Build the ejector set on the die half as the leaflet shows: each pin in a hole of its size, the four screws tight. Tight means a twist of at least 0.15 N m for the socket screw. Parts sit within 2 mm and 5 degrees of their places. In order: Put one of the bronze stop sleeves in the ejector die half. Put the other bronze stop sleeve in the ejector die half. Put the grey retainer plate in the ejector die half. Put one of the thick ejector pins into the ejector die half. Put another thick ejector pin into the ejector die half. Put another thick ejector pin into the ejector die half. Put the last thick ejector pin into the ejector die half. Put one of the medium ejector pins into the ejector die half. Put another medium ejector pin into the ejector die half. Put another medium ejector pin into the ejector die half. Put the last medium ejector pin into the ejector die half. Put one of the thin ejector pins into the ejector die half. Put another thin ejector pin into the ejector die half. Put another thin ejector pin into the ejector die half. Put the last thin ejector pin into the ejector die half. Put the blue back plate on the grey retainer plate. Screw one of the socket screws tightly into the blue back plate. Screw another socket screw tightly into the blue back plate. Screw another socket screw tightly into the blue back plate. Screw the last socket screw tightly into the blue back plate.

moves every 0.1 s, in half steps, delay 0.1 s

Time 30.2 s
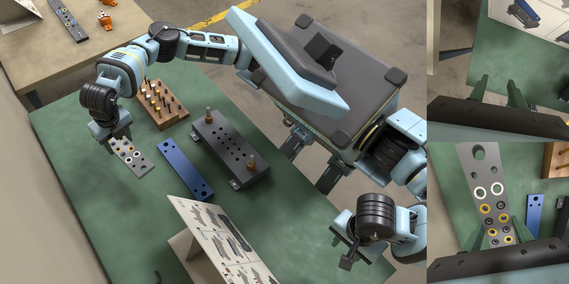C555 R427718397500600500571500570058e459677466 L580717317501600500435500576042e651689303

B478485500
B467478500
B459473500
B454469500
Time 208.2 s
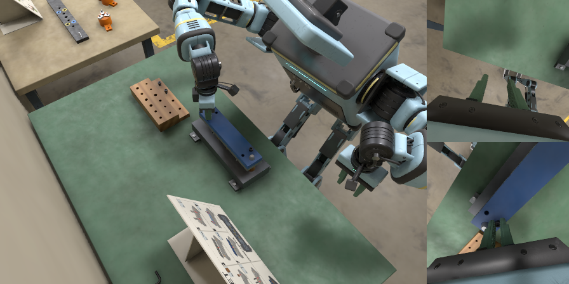C555 R493728433500600500489500401011e476666508 L592717361500600500435500576042e662689347

R503500499500616500500e516472499
R503500499500582500500
R503500499500534500500
hold
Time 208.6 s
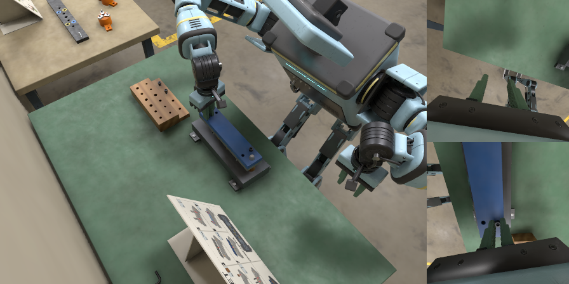C555 R493728433499600500427500431011e479661507 L592717361500600500435500576042e662689347

hold
R503500499501448498510e482532500
R503500499501398498506
R500500500500382500500
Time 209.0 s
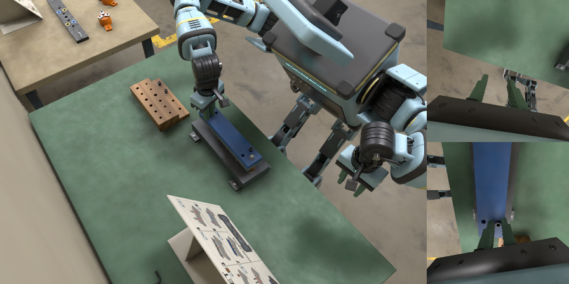C555 R494728433500600501447501415021e477663507 L592717361500600500435500576042e662689347

R498500499498382499500
R499500502498382499500e488524501
R499500502500382500500
R500500500500382500500
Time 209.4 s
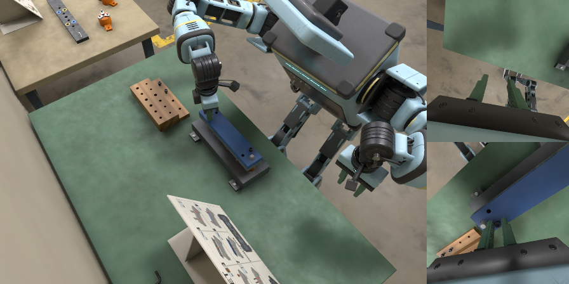C555 R493728433500600500533500406017e474670507 L592717361500600500435500576042e662689347

R500502500501382498500e493522497
R498500499500382500500
R500500500500380500500e495516497
R500500500499382497500
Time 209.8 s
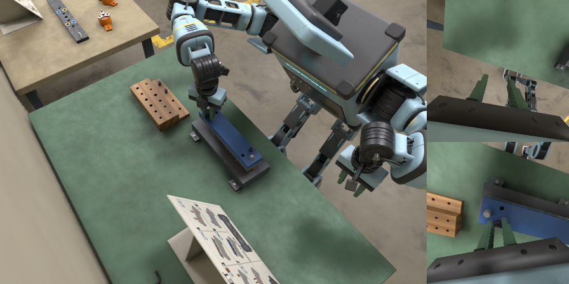C555 R493728433499600500594501467017e472675507 L592717361500600500435500576042e662689347

R500500500501382498500e496512500
R500500500500388500500e498506499
R501498498498394499500
R500500500498392499500e496514498
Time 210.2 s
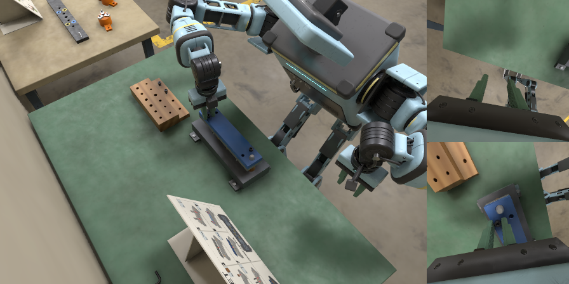C555 R493728433500600500586500551017e471677507 L592717361500600500435500576042e662689347

R500502500500388500500
R500500500500384500500e497512496
R500500500500382500500
R500498500500382500500
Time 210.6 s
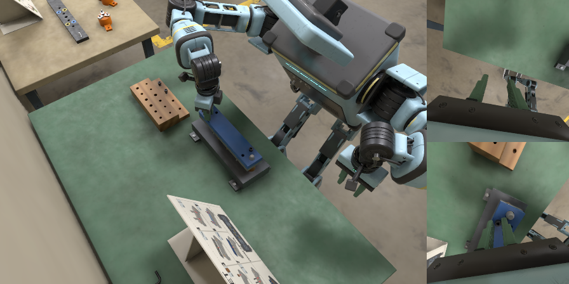C555 R493728433500600500518500598017e471681506 L592717361500600500435500576042e662689347

R500500500501382498500e497514496
R498500499500380500500
R500500500500380500500
R500500500500382500500e497514496
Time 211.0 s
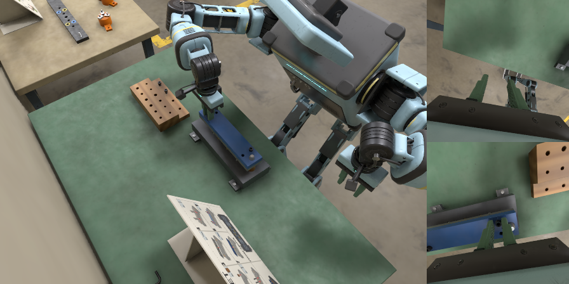C555 R493728433500600500434500575017e470684506 L592717361500600500435500576042e662689347

R500500500500384500500
R500500500500416500500
R500502500500466500500
hold
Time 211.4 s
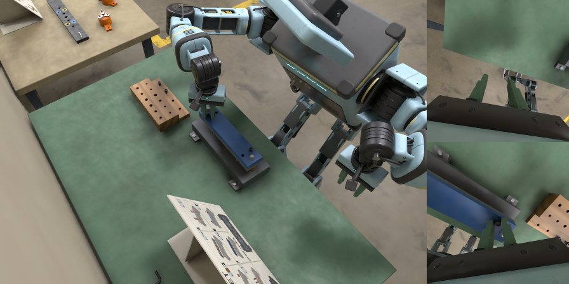C555 R493728433500600500401500514017e469687505 L592717361500600500435500576042e662689347

hold
R500500500500550500483e502490501
R500500500500600500500
R502500501500616500500e503484504
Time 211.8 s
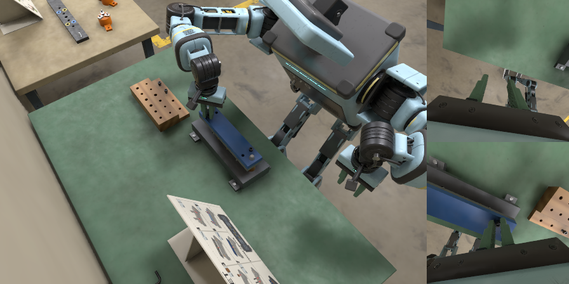C555 R493728433499600500408499539012e469687505 L592717361500600500435500576042e662689347

R502500501500618500500
R502500501500618500500e504484502
R503500499500618500500
R503500499500618500500e504484502
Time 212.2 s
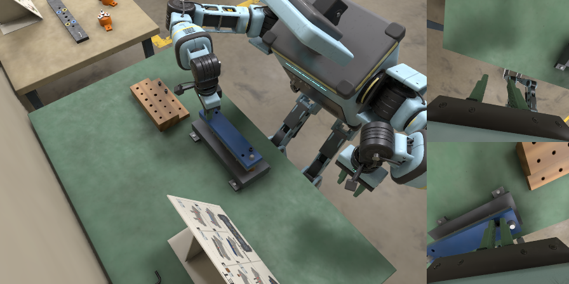C555 R493728433499600500473500596011e470683506 L592717361500600500435500576042e662689347

R503500499500618500500
R503500499500618500500e505480503
R504500497500618500500
R504500497500618500500
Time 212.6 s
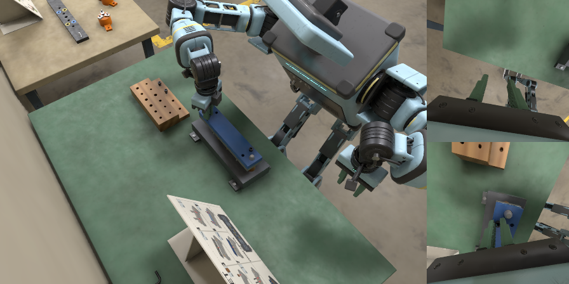C555 R493728433499600500558500581011e471680507 L592717361501600500435500576042e662689347

R504500497500618500500e506478501
R504500497500618500500
R502500496500620500500
R502500496500618500500e508478502
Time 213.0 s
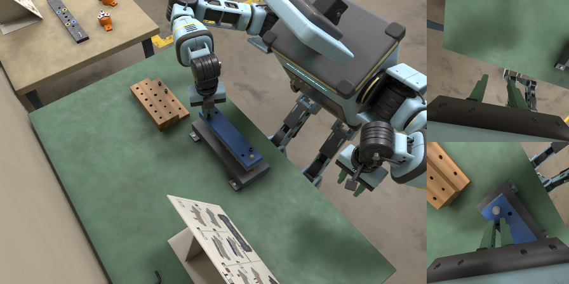C555 R493728433500600501600500505011e472676507 L592717361500600500435500576042e662689347

R502500496499618502500
R502500496499618502500
R501500498499618502500
R501500498499618502500e511474501
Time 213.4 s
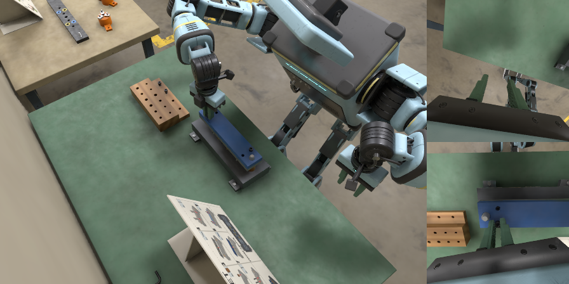C555 R493728433500600501566500425011e473672507 L592717361500600500435500576042e662689347

R501500498500618500500
R501500498500618500500
R501500498502618501500e514472498
R501500498502618501500
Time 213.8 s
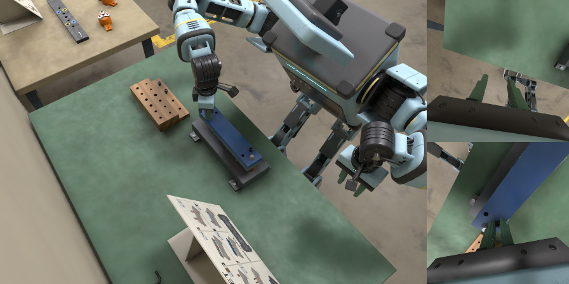C555 R493728433500600500482500402011e475667508 L592717361500600500435500576042e662689347

R500500500502610501500
R500500500500568500500
R500500500500524500500
hold
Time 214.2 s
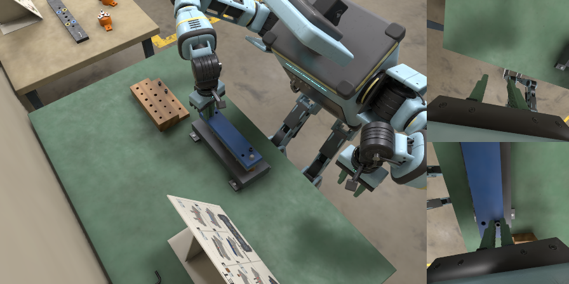C555 R493728433500600500427500432011e478662507 L592717361500600500435500576042e662689347

hold
R502500501500450500510e485528499
R502500501500400500506
R498500499500382500500
